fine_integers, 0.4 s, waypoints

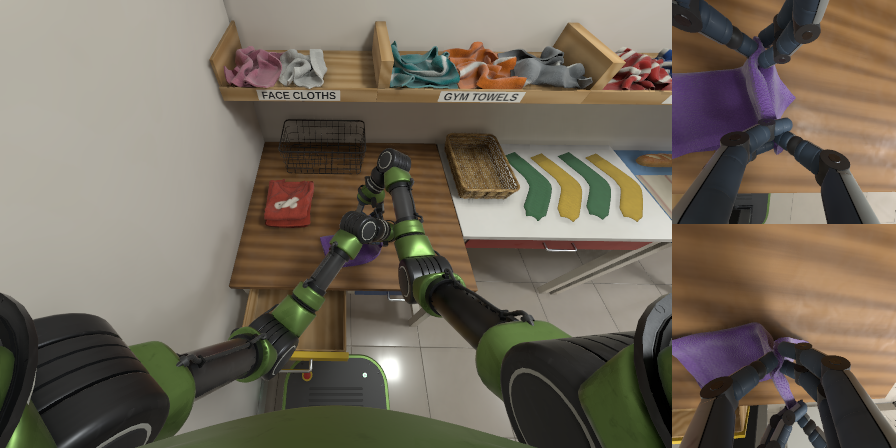R 620 -129 880, -8 -13 -99, 17 -98 11, 0, tips 0 -13 145, 12 2 145, -12 1 146. L 530 -159 881, 34 -14 -93, 2 -99 15, 0, tips 0 -3 142, 12 0 145, -12 -16 144. Base. Head 0 57. Camera 104 -1 1639, 54 0 -84, 0 -100 0
62031,-12885,88027,30045,2572,-1391,0,0,-1337,14461,1151,207,14537,-1152,53,14637,53022,-15935,88134,29516,613,5132,0,0,-314,14185,1151,13,14509,-1152,-1632,14415,0,0,0,-3,9989

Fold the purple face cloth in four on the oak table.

60440,-7058,90075,28861,2508,-1042,0,0,75,13855,1151,-666,14108,-1152,-1081,14026,51433,-10092,90144,28282,192,5281,27,0,-2452,12612,1152,2074,13248,-1152,170,13729,13,-1,1,-3,9979
